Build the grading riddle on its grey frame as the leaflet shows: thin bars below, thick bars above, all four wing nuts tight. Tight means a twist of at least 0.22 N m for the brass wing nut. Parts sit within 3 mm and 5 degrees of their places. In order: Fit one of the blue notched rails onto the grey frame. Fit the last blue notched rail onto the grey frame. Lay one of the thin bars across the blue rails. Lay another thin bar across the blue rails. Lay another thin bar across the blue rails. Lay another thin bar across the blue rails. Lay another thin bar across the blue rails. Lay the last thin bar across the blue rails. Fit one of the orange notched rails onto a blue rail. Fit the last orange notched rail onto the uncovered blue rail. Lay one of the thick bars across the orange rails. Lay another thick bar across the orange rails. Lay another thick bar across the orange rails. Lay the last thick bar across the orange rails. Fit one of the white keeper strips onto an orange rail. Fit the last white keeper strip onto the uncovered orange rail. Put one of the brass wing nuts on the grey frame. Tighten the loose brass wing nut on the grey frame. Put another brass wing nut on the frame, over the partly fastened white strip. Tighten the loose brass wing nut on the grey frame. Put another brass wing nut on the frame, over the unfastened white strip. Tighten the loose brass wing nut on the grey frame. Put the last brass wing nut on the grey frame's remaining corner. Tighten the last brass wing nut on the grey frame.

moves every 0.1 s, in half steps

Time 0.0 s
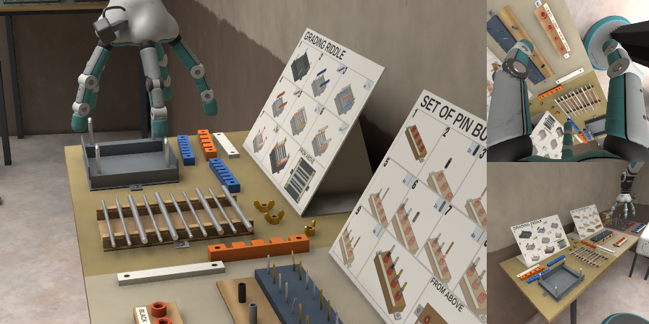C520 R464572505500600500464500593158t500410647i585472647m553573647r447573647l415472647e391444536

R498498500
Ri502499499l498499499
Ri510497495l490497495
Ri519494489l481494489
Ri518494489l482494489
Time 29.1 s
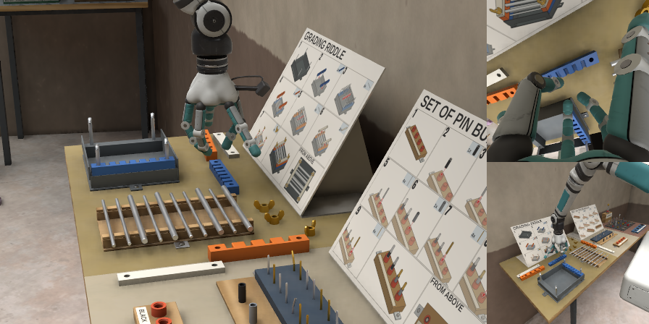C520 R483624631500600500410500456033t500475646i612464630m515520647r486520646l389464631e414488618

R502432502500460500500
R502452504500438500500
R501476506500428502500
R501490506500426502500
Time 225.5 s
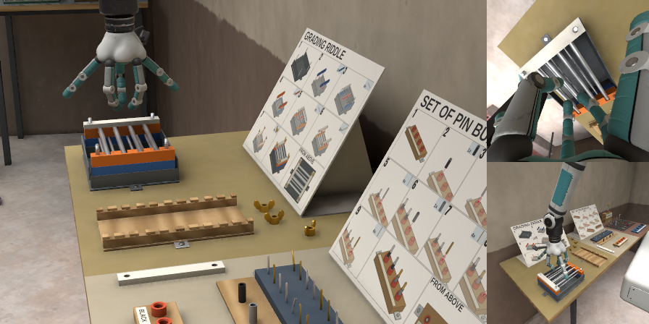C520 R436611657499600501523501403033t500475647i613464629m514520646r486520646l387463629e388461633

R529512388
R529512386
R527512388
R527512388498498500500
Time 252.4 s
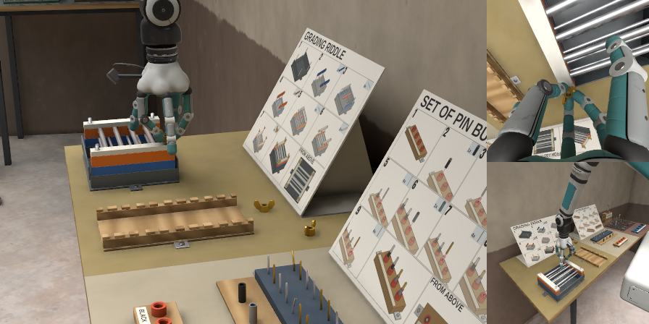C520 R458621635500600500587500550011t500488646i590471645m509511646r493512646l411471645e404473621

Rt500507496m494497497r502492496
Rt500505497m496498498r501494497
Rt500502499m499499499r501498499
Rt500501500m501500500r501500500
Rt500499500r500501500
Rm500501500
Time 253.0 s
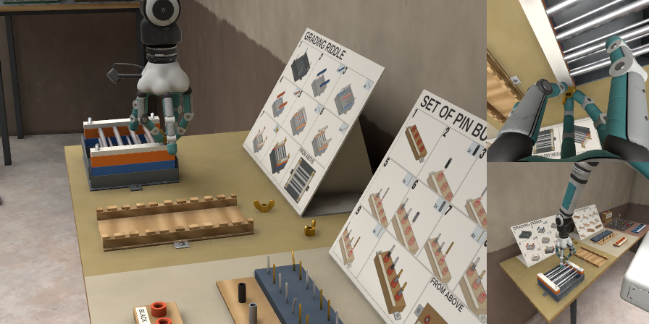C520 R458621635500600500586500550014t500486647i590471645m510512647r493514647l411471645e404473620

Rm500501500r499501500
Rt500497500m502503500r498502500
Rt500492500i508498496m504506500r495506500l492498496
Rt500489500i515495491m505508500r493507500l487496492
Ri516495490l487496492
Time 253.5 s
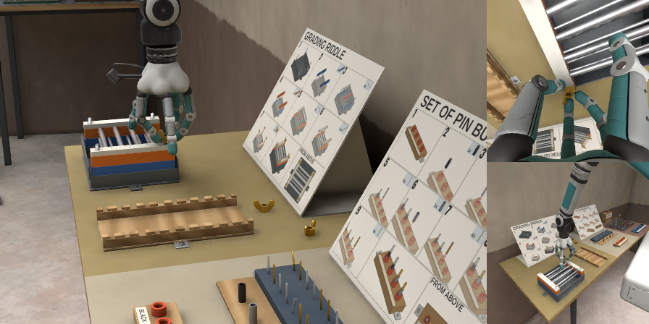C520 R458621634500600500586500550027t500478647i597469641m513517646r489518646l405469642e404473620

Ri514496490m502504500r496503500l487496491
Ri509497493l489496491
Ri506498495l491497493
R502492502
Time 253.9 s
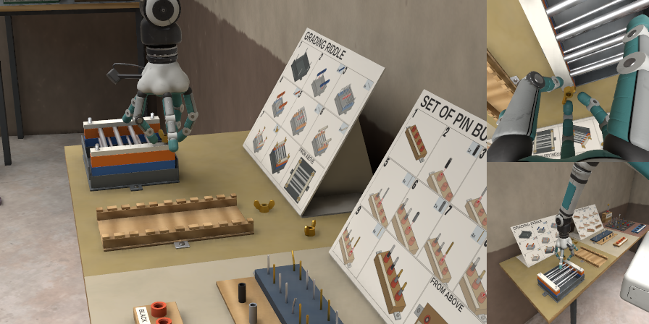C520 R458621634500600500586500550036t500474647i611464631m515521646r485521646l390464632e404473620

R505486509500498500500i502499498l497499497
R504488526500490500500
R500494542500480500500
R512500543500474500500
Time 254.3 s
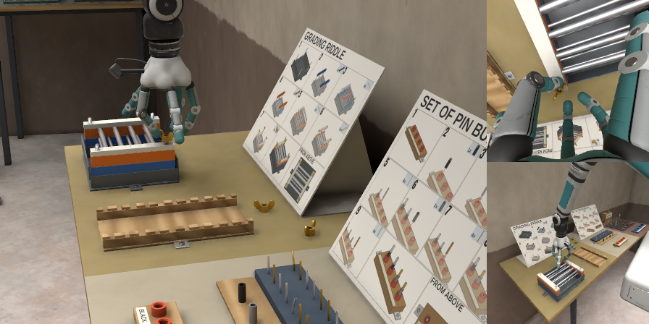C520 R459619640500600500582500557036t500473647i613463629m515521646r485521646l388463629e403473623

R529500531500472500500
R537498510500472500500
R535498487500472500500t500503499
R523498468502472498500t500504498
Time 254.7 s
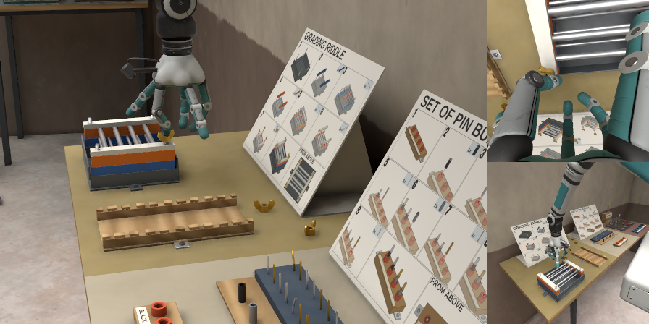C520 R466620643499600499569501572037t500472647i613463629m515521646r485521646l388463629e406476625

R504498456502472498500
R478500458500472500500t500501500
R459500470500472500500t500498501
R449500491500474500500t500496502
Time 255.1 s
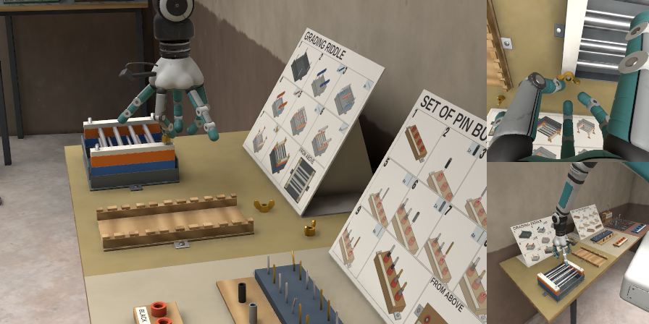C520 R463619636500600500553500585032t500479644i613463629m515521646r485521646l387463629e405474621

R449502513500474500500t500494503
R463500535500472500500t500494503
R480500544500472500500t500496502
R504500541500474500500
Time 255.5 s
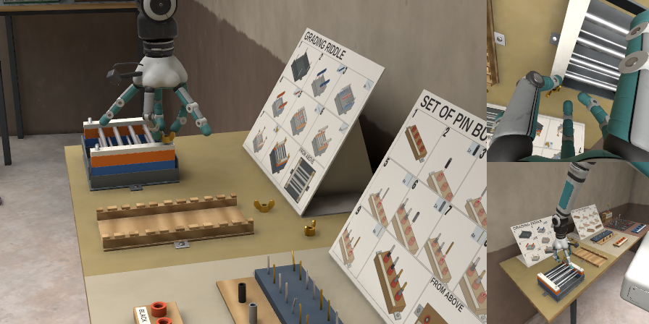C520 R456620642501600500534500594038t500470648i613463629m515521646r485521646l387463629e402472624

R525500530500474500500t500502499
R537498508500472500500t500504498
R538498485500472500500t500505498
R525498464502472500500t500503499
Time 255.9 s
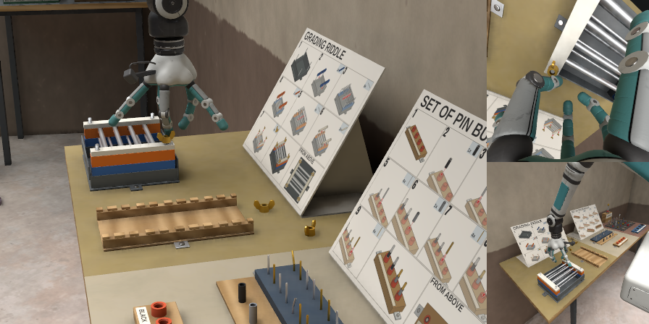C520 R462620645500600499515501599036t500474646i613463629m515521646r485521646l387463629e404475626

R505500452502472500500t500501500
R478500454500472500500t500498501
R459498466500472500500
R447498489500474500500t500495502
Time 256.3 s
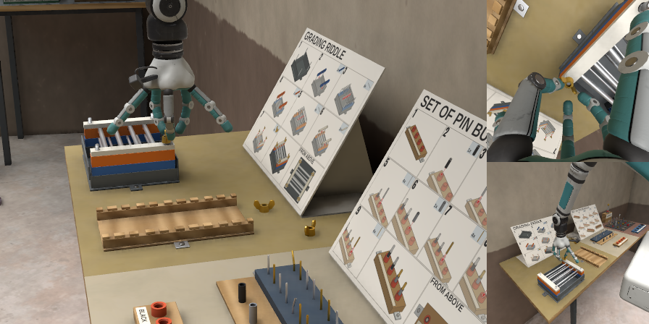C520 R460620637500600500494500600034t500477646i613463629m515521646r485521646l387463629e404473622

R447498509500474500500
R461500529500474500500t500497501
R482500541500472500500
R506500539500472500500t500502499
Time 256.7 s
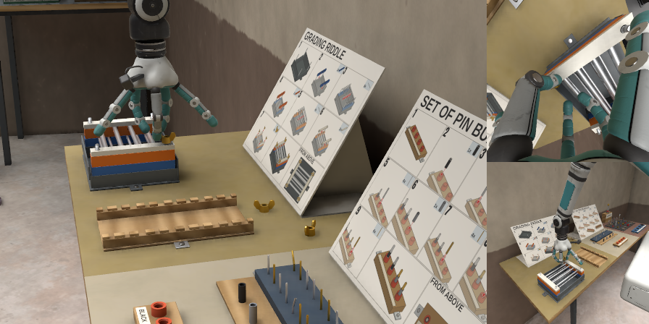C520 R452620642500600500475500597039t500469648i613463629m515521646r485521646l387463629e401471625

R526500527500474500500t500504498
R538498506500474500500t500505498
R542498484502472500500t500504499
R528498462502472498500t500501500
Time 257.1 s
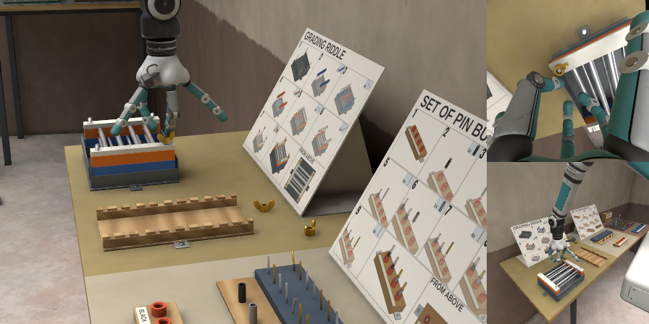C520 R458620644500600499456500590034t500477645i613463629m515521646r485521646l387463629e403474626

R507500450502472498500
R479498450500472500500t500496502
R462498460500472500500
R449498483500474500500t500495502
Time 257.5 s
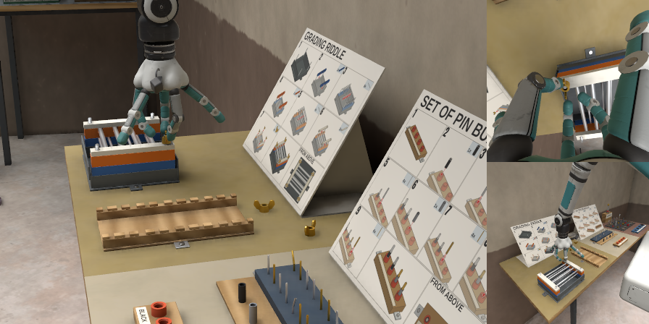C520 R456620636500600500438500579035t500475647i613463629m515521646r485521646l387463629e403471621

R449500505500474500500
R464500525500474500500
R483500537500474502500
R507500535500472502500t500504498
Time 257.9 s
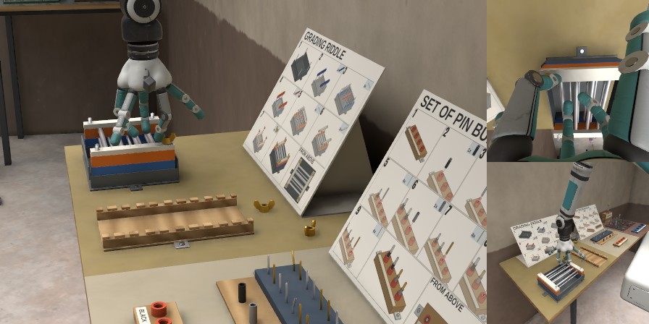C520 R449620640500600500424500565039t500469648i613463629m515521646r485521646l387463629e400469624

R530498527500472500500t500506498
R542498504500472498500
R542498482500472498500t500501500
R528500460502472500500
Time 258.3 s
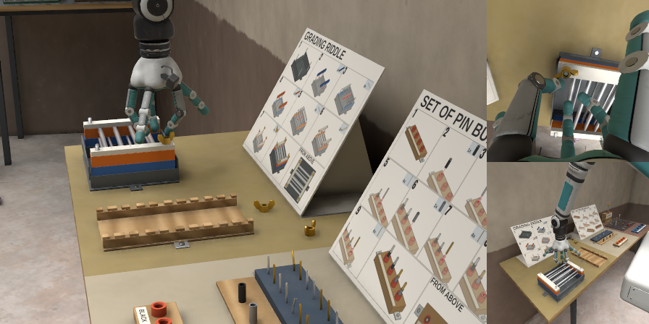C520 R455620642500600499412501548033t500478645i613463629m515521646r485521646l387463629e402472625

R509500449502472500500t500496501
R485500448500474500500t500495502
R470498459500476500500t500495502
R484500476500484500500
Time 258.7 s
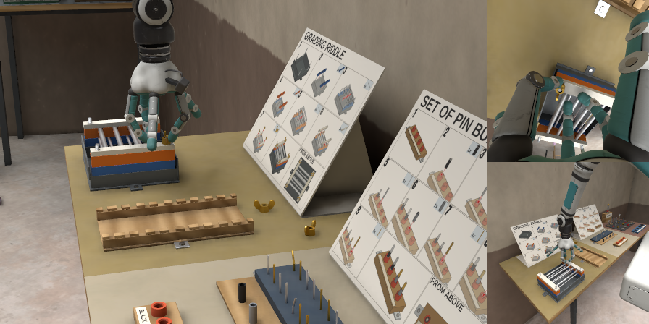C520 R454621633500600500405500530037t500473647i613463629m515521646r485521646l387463629e403471620

R511504495
R523506512
R524504520t500501499
R513502515
